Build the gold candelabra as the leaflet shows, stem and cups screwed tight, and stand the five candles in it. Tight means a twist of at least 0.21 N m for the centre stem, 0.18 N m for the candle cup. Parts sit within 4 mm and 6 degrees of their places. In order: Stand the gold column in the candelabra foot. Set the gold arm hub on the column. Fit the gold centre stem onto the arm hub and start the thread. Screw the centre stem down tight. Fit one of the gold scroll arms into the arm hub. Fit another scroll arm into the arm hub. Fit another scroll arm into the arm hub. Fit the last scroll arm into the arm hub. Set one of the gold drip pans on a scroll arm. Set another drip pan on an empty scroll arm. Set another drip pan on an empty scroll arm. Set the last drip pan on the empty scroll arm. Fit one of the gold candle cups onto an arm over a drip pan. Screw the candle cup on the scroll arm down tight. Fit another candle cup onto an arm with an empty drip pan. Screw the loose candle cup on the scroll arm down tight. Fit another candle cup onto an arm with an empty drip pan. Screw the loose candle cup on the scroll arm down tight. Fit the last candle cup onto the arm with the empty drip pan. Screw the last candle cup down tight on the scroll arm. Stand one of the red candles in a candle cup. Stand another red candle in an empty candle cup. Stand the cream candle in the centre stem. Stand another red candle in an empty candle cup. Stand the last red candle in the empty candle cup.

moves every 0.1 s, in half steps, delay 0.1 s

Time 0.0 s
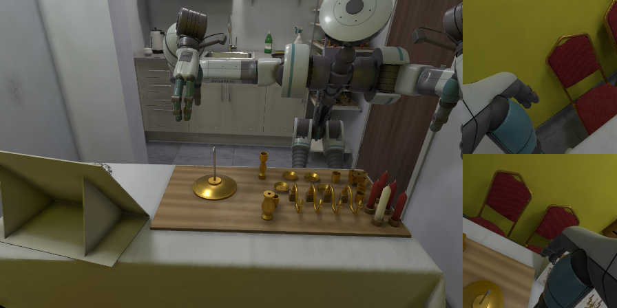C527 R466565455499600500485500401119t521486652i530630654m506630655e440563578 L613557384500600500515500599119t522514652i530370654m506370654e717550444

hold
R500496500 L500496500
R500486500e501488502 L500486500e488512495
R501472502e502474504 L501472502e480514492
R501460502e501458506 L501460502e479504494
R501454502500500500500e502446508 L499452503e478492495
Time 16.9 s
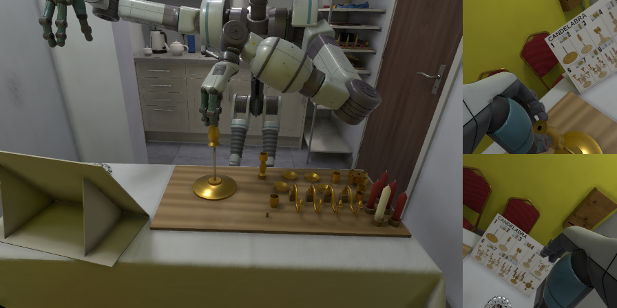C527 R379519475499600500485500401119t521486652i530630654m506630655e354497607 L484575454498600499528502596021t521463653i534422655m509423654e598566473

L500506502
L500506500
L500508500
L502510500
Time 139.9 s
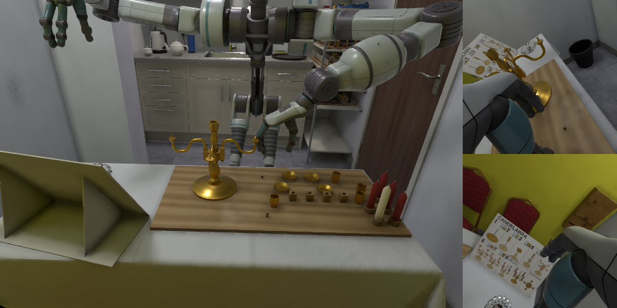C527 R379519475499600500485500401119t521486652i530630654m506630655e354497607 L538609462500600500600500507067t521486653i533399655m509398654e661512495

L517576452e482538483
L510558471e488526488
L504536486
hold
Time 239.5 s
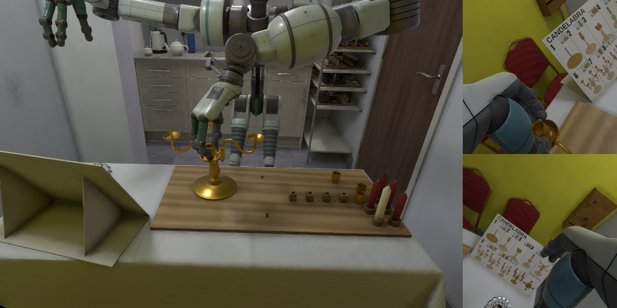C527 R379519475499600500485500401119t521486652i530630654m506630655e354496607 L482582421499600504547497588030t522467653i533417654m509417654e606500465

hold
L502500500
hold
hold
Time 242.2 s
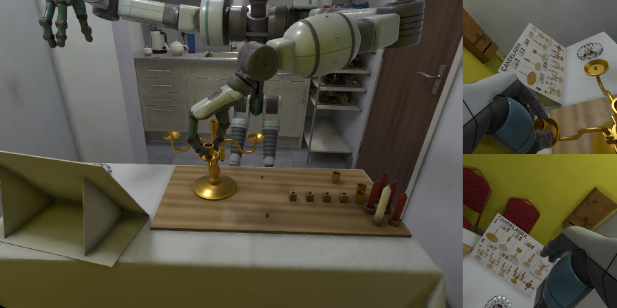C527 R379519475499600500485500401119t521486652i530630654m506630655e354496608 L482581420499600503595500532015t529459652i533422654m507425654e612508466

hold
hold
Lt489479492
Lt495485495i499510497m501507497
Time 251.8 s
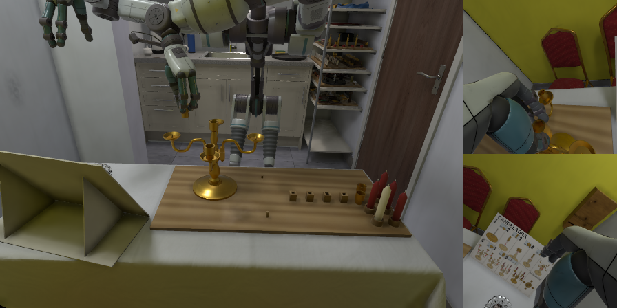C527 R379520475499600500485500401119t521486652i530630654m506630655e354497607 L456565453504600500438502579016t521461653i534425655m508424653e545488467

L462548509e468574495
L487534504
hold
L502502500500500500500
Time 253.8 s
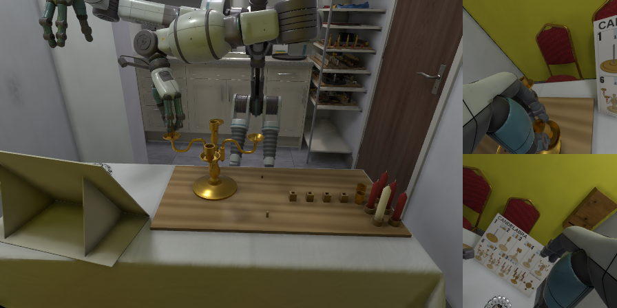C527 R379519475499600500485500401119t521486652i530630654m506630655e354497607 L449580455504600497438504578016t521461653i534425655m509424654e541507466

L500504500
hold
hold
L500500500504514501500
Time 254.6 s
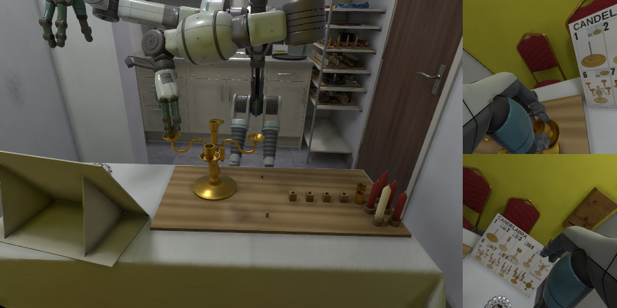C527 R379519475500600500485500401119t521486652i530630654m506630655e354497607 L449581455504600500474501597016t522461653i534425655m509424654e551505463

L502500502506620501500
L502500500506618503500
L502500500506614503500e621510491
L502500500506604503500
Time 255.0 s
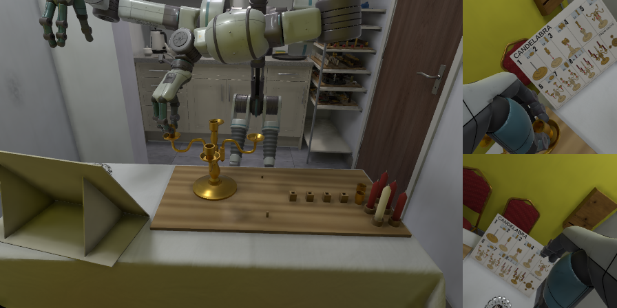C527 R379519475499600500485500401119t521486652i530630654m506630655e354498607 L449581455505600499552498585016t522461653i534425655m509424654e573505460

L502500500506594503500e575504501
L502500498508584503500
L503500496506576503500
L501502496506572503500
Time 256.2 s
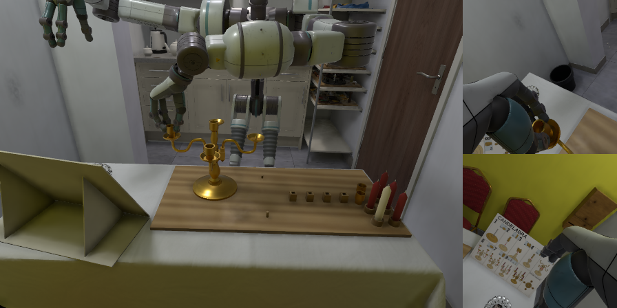C527 R379519475499600500485500401119t521486652i530630654m506630655e354497607 L449581455503600499582497443016t522461653i534425655m509424654e576523460

L498502500505608497500e379520511
L498504502507616497500
L498502500505620497500e359490524
L498504502503620494500
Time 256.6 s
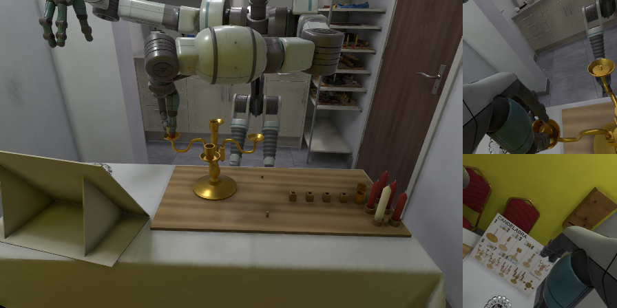C527 R379519475499600500485500401119t521486652i530630654m506630655e354497607 L449581454501600500518500402016t521461653i534425655m509424654e552526463

L500500502501620494500e370474534
L500502502501618494500e388466534
L500500502501618496500t505475491e407428531
L500500502501616496500e421398531
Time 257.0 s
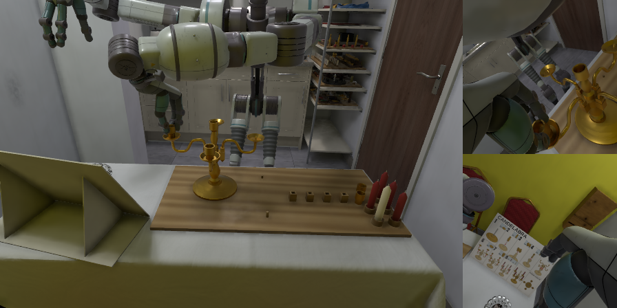C527 R379520475499600500485500401119t521486652i530630654m506630655e354497607 L449581455502600501441502420016t522461653i534425655m509424654e531518469

L500498500501618496500e443402528
L500500500501594496500e469438520
L500502500500552498500
hold
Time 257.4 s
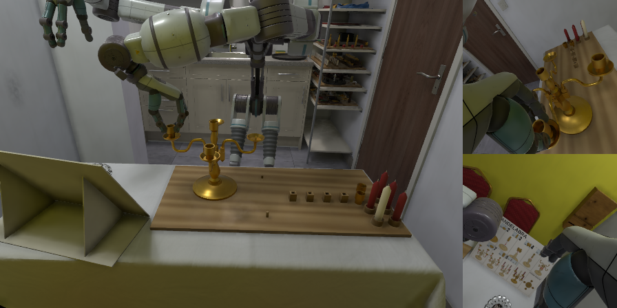C527 R379519475499600500485500401119t521486652i530630654m506630655e354497607 L449581455503600501405503470016t523461653i534425655m509424654e524505473

hold
hold
hold
Lt502481494i497512495m500507497
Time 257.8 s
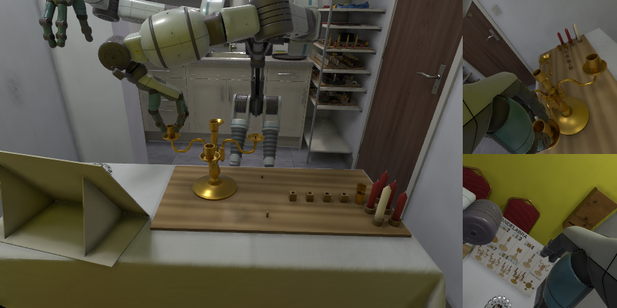C527 R379519475499600500485500401119t521486652i530630654m506630655e354497607 L449581455503600500405503470016t523461653i534425655m509424654e524505473

L500502502500498500500t501493498i499504498m500502499
L500502502500494500500t500501500i500499500m500499500
L500500500498486500500
L500500500498462500500t500501500m500499500e500510498
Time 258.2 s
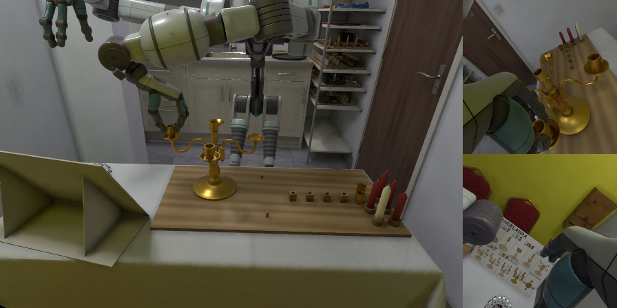C527 R379519475499600500485500401119t521486652i530630654m506630655e354497607 L449581455504600500406503466020t522464653i535423655m509423654e524505473

L500502500498434500500i500499500m500499500e515532492
L500502498498408502500t501502500i500497500m500497500e533560481
L500504498498394502500t500505500i499493500m500495500
L500500498498388502500t500505500i499494499m500495500
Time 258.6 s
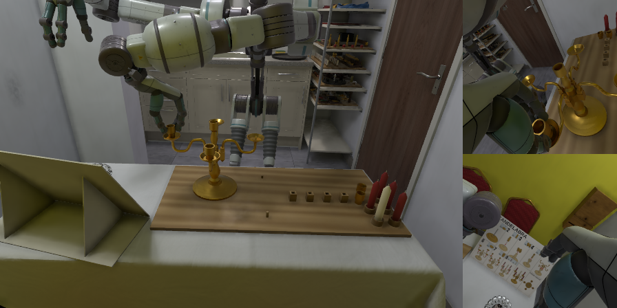C527 R379519475499600500485500401119t521486652i530630654m506630655e354497607 L449581455504600499439502421026t522466653i534419655m509420654e529514470

L502500498498386502500t499502500e588524466
L502498498498384502500t499499500i499500500m500499501
L502498500498384502500i500501500e622504467
L502500500497386504500
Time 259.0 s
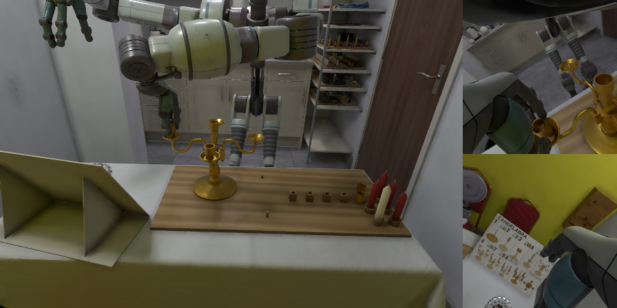C527 R379519475500600500485500401119t521486652i530630654m506630655e354498607 L449581455505600499514498401031t521468653i533416654m509416655e548517463

L502498498497388506500e635482477
L504500501497390506500
L504496501497394506500e614448492
L502498502497404506500
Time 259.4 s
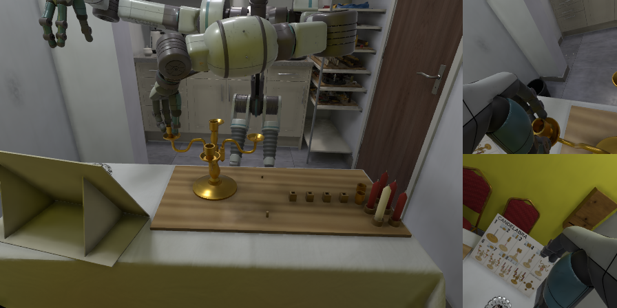C527 R379519475500600500485500401119t521486652i530630654m506630655e354497607 L449581454505600500584495445030t521467653i534417654m509417655e571511460

L500496502497416506500
L499500504497424504500e539412510
L502498502495434503500
L502498500495444503500
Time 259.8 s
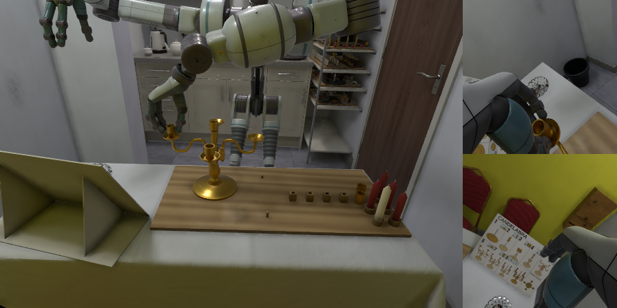C527 R379519475499600500485500401119t521486652i530630654m506630655e354497607 L449581455505600500600496493030t521467653i534417654m509417655e579494462

L502498502497450504500e480394525
L502498502498452502500
L502498502498454500500e468414528
L500498502496452499500e480456515
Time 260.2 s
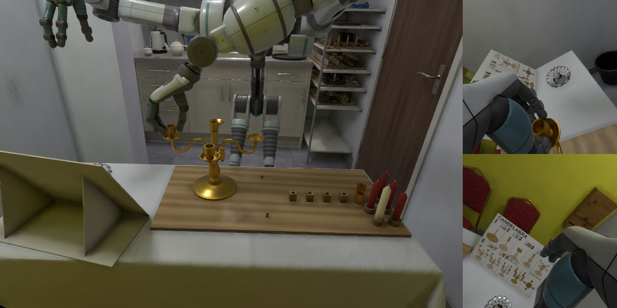C527 R379519475499600500485500401119t521486652i530630654m506630655e354497607 L449581455504600501596496526030t521467653i534417654m509417655e574474467

L500502502496450499500e496500499
L500500500496450499500e508530489
L500502500498450500500e513554482
L500500500496438499500e497562481
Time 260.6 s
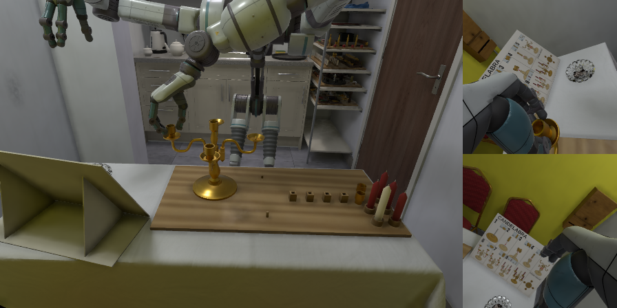C527 R379519475499600500485500401119t521486652i530630654m506630655e354497607 L449581455504600501584496554030t521467653i534417654m509417655e575479465

L498500500496422499500
L496498501494408499500
L495498503494398499500e408494509
L495500503494390497500
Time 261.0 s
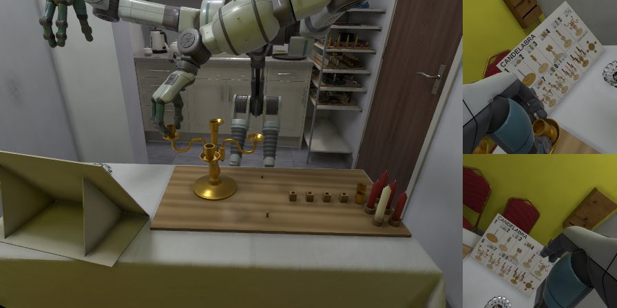C527 R379519475499600500485500401119t521486652i530630654m506630655e354497607 L449581455502600501529498596030t521467653i534417654m509417655e565484464

L498500500494388497500e382502519
L498504502495390495500e394562507
L498500502495394495500e420624494
L499504504497400495500e430640496
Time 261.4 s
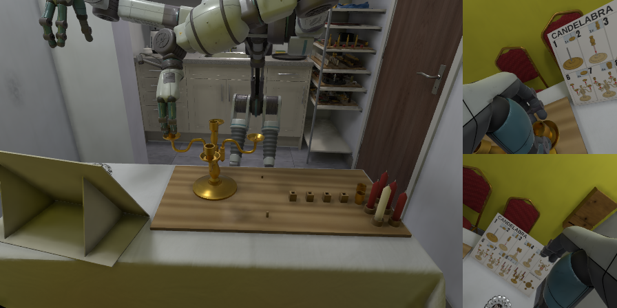C527 R379519475499600500485500401119t521486652i530630654m506630655e354497607 L449581455501600500464500593030t521467653i534417654m509417655e547495465

L502504500497432495500
L500500502499470494500
L501500504
hold
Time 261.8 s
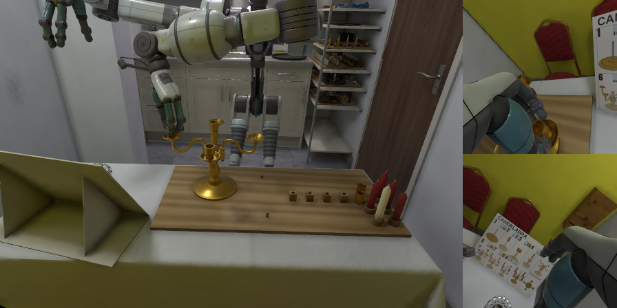C527 R379519475499600500485500401119t521486652i530630654m506630655e354497607 L449581455503600500438502578030t521467653i534417654m509417655e541506466

hold
L500500498500500500500
Lm500502500
L500500500500502500500t500496501i500503501m500505500
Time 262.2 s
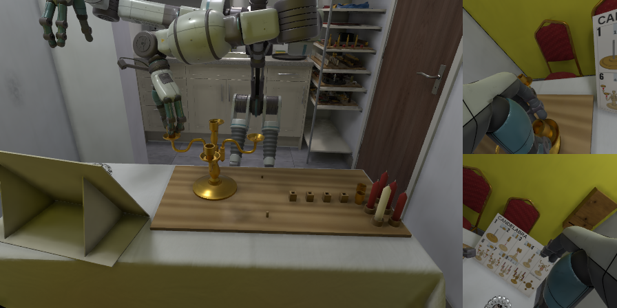C527 R379519475499600500485500401119t521486652i530630654m506630655e354497607 L449581455503600500438502578030t521467653i534417654m509417655e541506466

L500500502500504500500m500505500
L500500502500510500500t500495500i500505500m500506500e507508497
L500500500500518500500t500494500i500507500m500502500e515514494
L502502498502540500500t500494499m500500499e540510488
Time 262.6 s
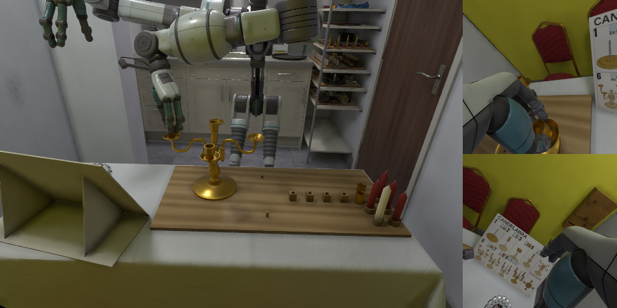C527 R379519475499600500485500401119t521486652i530630654m506630655e354497607 L449581455504600500443502582021t521463654i534421655m509422655e542507465

L500500498502564500500i499502499m500504498e557482486
L502500500504588501500t501485495i498506497m500509497
L502498500504604501500t502475491i498511496m499514495
L504498501504612503500t502473490i498513496m499515494
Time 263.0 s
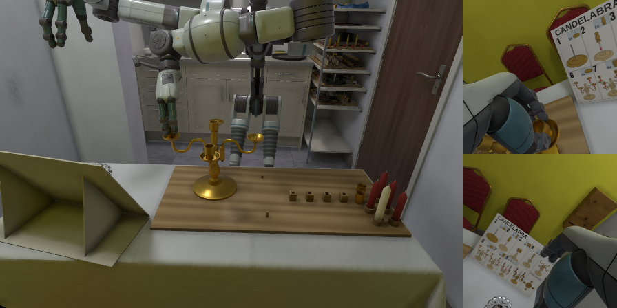C527 R379519475500600500485500401119t521486652i530630654m506630655e354498607 L449581455505600500504500600017t522460653i534423654m508423655e556504462

L502500498506614503500t502473490i498513496
L502500498506610503500m500515494e612504492
L500500498506604503500
L500498498506594503500e579506499
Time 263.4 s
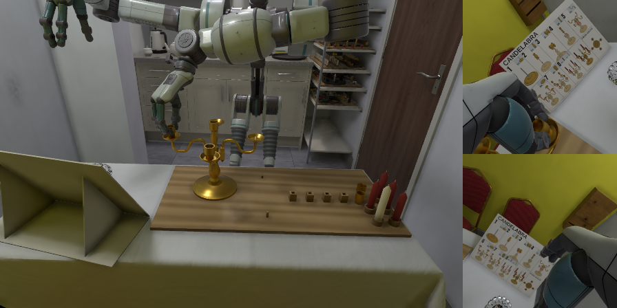C527 R379519475499600500485500401119t521486652i530630654m506630655e354498607 L449581455505600499565497576016t523460653i534423654m509423655e576503460

L500500498506582503500
L500498498506576503500e540506502
L498500498506572503500
L499498496506568503500t500474491
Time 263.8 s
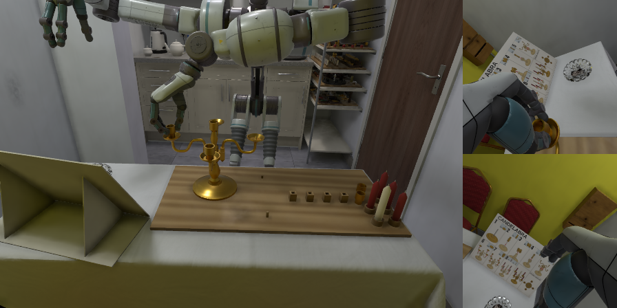C527 R379519475499600500485500401119t521486652i530630654m506630655e354497607 L450581455504600499597496526016t523460653i534423654m509423655e585505461

L498500498506566501500
L496500497504568501500
L496500499504572501500e482598497
L496500499506576501500e467610501
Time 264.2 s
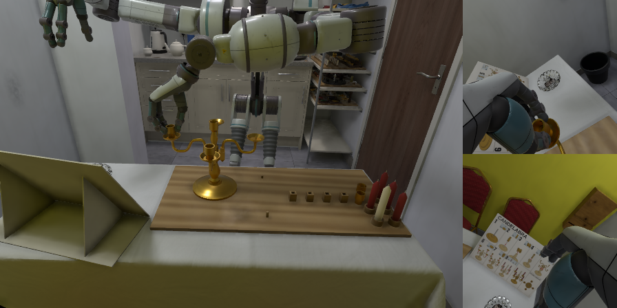C527 R379519475499600500485500401119t521486652i530630654m506630655e354497607 L449581455503600499598497478017t523461653i534424654m509423655e584516460

L498502500506580499500t499473490
L496500499504588499500
L496502501505594497500
L496500501505602497500e386512508
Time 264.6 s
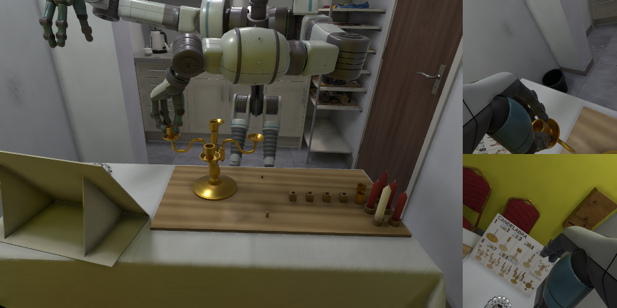C527 R379519475499600500485500401119t521486652i530630654m506630655e354497607 L449581454503600499573498432017t522461653i534424654m509423655e572530461

L496500501505610497500
L496500501505614497500e366488521
L496500501505614497500e365456523
L498500502503614496500e375444526
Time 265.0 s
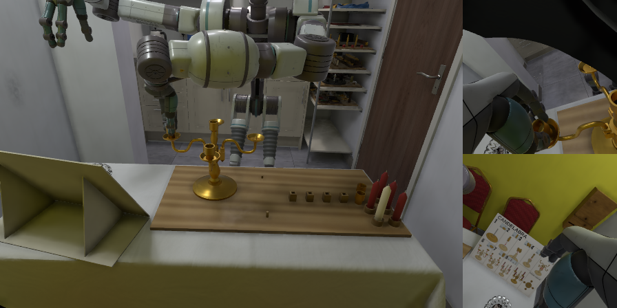C527 R379519475499600500485500401119t521486652i530630654m506630655e354497607 L449581454502600501506501400017t522461653i534424654m509423655e548528464

L498498502501614496500
L497500504501614496500e400446532
L498500502501614496500e415412532
L498498500501614496500e435396531
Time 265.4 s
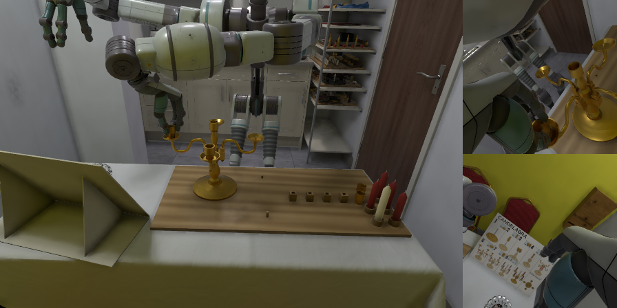C527 R379519475499600500485500401119t521486652i530630654m506630655e354497607 L449582455502600501434502425017t522461653i534424654m509423655e529516470

L500498502501610496500e458418524
L500500502500576498500
L500500500498534498500
hold
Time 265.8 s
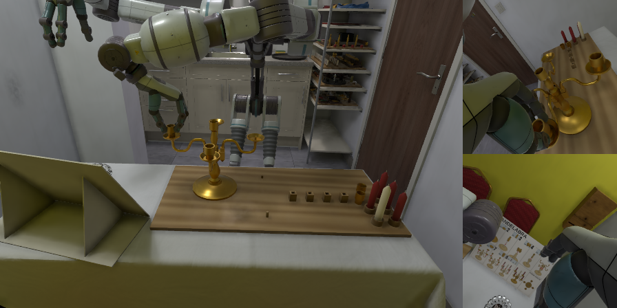C527 R379519475499600500485500401119t521486652i530630654m506630655e354497607 L449581455503600501405504469017t522461653i534424654m509423655e524505473

L500500498
hold
hold
Lt499485496i499507498m500508497
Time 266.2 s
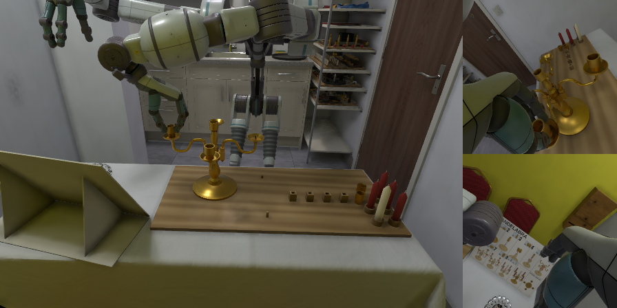C527 R379519475499600500485500401119t521486652i530630654m506630655e354497607 L449581455504600500405504469016t522461653i534424654m509423655e523505473

L500500500500498502500t500499500i500501500m500501500
L500500500500494502500t500501500i500499500m500499500e498494500
L500502500500486500500
L498500500498462500500t500500499i500499500m500499500
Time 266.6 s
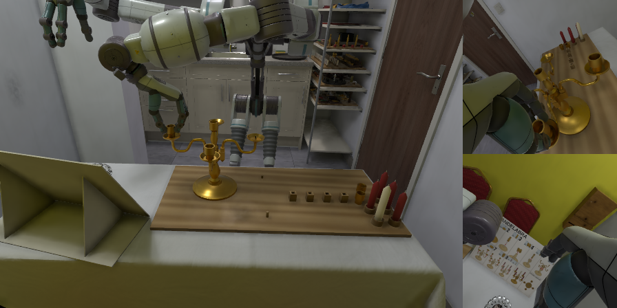C527 R379519475499600500485500401119t521486652i530630654m506630655e354497607 L449581455504600500406503465021t522463654i534422655m509422655e523505473

L498502500498436500500i500499500m500499500
L498502498496410501500t500504500i499495500m500496500e533564481
L500502498498394502500t500505500i499494499m500494499
L502502498498386502500i499495499e571546468
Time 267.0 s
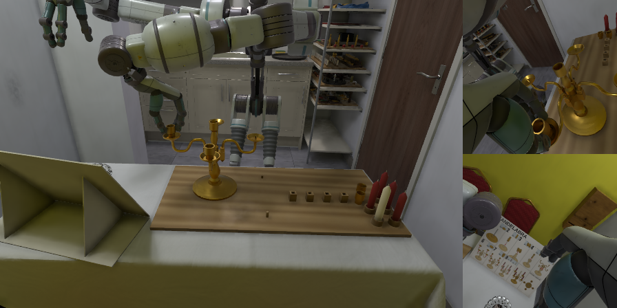C527 R379520475499600500485500401119t521486652i530630654m506630655e354498607 L448582455504600499440502420028t522466653i534417655m509417655e529515470

L503498496498386502500i500498500m500499499
L502500500498386502500i500501500m500501500e606512465
L502500500497386504500
L502498498497386504500i500501500e632494471
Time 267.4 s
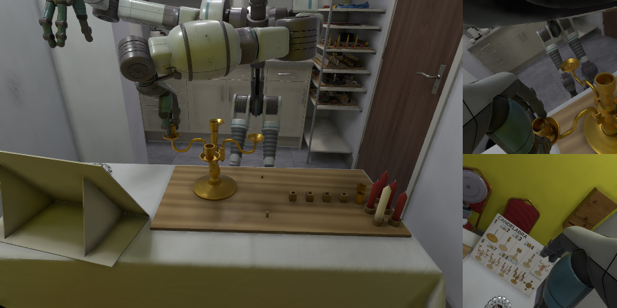C527 R379519475500600500485500401119t521486652i530630654m506630655e354498607 L448582455505600499514498401031t522468653i533416654m509416654e548517463

L502500498497388506500
L502498498497390506500t500499500e628470484
L504500501497394506500
L504496501497406506500e591436499
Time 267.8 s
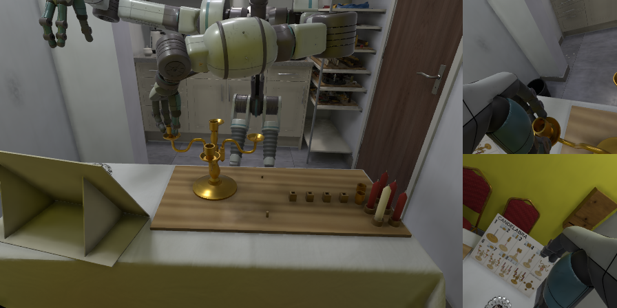C527 R379519475500600500485500401119t521486652i530630654m506630655e354498607 L449582454506600500579495439030t522467653i534416654m509416655e571512460

L502498502497418506500
L502498502495424503500
L502502502495434503500e516400514
L502498500495444503500
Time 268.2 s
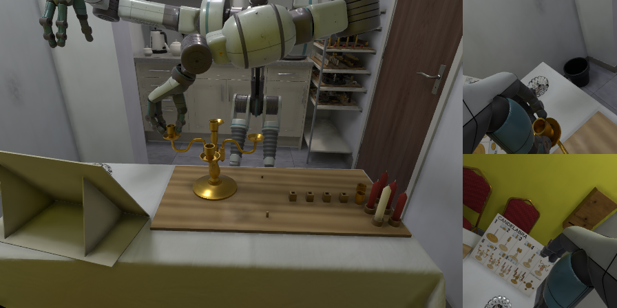C527 R379519475499600500485500401119t521486652i530630654m506630655e354497607 L449581454505600501599495489030t522467653i534416654m509416655e579495462

L502498502497450504500
L502498502498452502500
L502500502498452500500e470416526
L502500502496450499500e478456515
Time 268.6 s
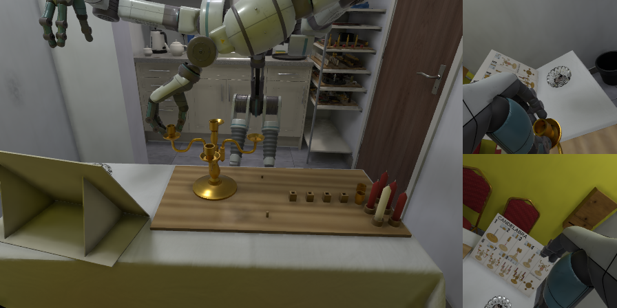C527 R379519475499600500485500401119t521486652i530630654m506630655e354497607 L449581455504600501596496527030t522467653i534416654m509416655e575476466

L500502502496450499500e496502499
L500502502496450499500e506540487
L500502500498448500500e511558481
L500498500496434499500e492558483
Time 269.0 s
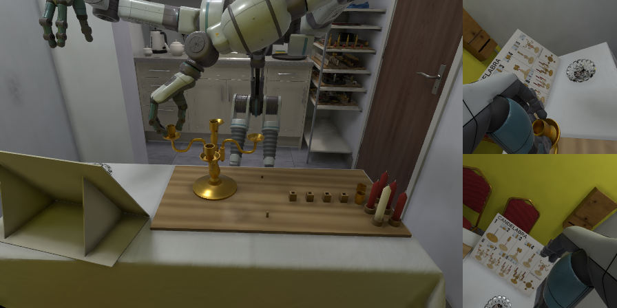C527 R379519475499600500485500401119t521486652i530630654m506630655e354497607 L449582455503600501580497560030t522467653i534416654m509416655e575481465

L500500500496418499500
L498498502494404499500e425508503
L497502504494396497500
L495500503492390497500e385496516
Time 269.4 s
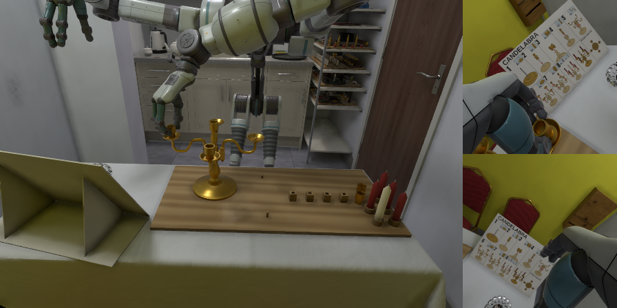C527 R379520475499600500485500401119t521486652i530630654m506630655e354497607 L449581455502600501534498594030t521467653i534416654m509416655e565486464

L496500501494390497500
L498500502495392495500e398552509
L500502502497394495500e411604501
L499502504497404495500
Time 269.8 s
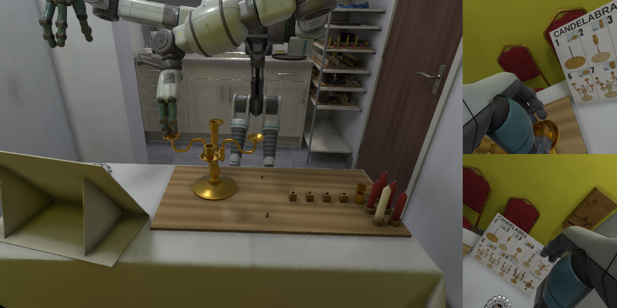C527 R379519475499600500485500401119t521486652i530630654m506630655e354497607 L449581455501600501461500592030t521467653i534416654m509416655e546495465

L500502502497438495500
L500500502
hold
hold
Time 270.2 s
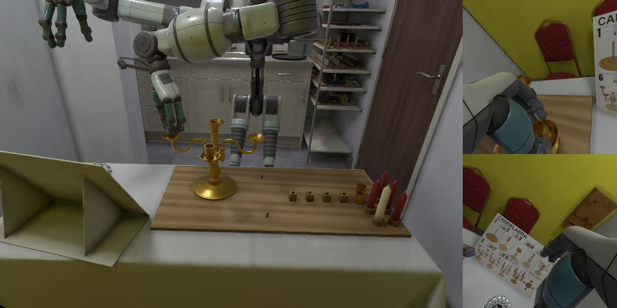C527 R379519475499600500485500401119t521486652i530630654m506630655e354497607 L449581455503600500438502578030t521467653i534416654m509416655e540502466

hold
hold
L500502500502502498500t500499500i500501500m500502500e500514498
L500500502502504500500t500496500i500504500m500505500e507522495
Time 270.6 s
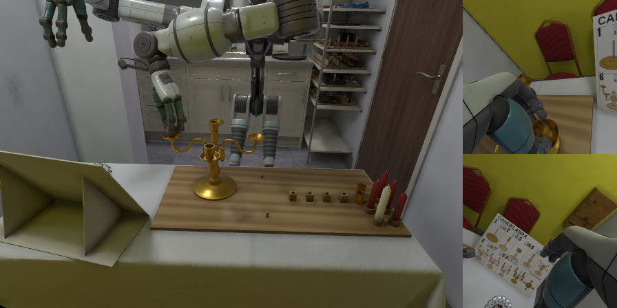C527 R379519475499600500485500401119t521486652i530630654m506630654e354497607 L449581455503600500438502579030t522467653i534417654m509417655e540502466

L500500502500510500500m500505500e513524494
L500500500500520500500t500496500i500504500m500505500e523522491
L502500498502544500500t500496500i500504500m500505500e540514488
L502502498502568500500t500501500i500504500m500500499
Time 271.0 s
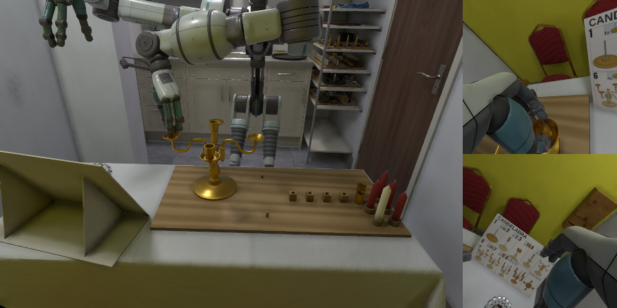C527 R379519475499600500485500401119t521486652i530630654m506630655e354497607 L449582455504600500456501590021t522463653i534422655m509423655e544507465

L502498498502590500500t500499500i500499500m500501500
L502500500504604501500t500489497i499503499m500505498e608496479
L502500500506612501500t501478493i499508497m500511496
L502500498506614503500t502472490i498512496m499514494e621504487
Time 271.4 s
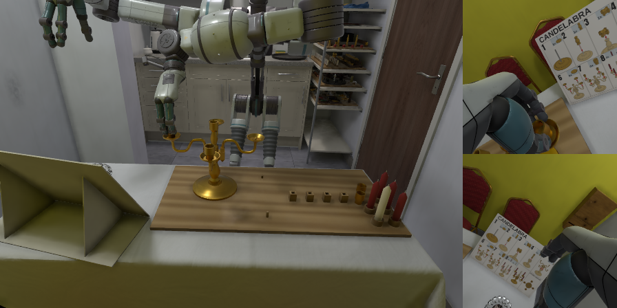C527 R379519475500600500485500401119t521486652i530630654m506630655e354498607 L449582455505600500516499599019t522462653i533423654m509422655e562505461

L503500496506608503500
L502500498506602503500m499514494e595502498
L500500500506592503500
L500500498505582505500
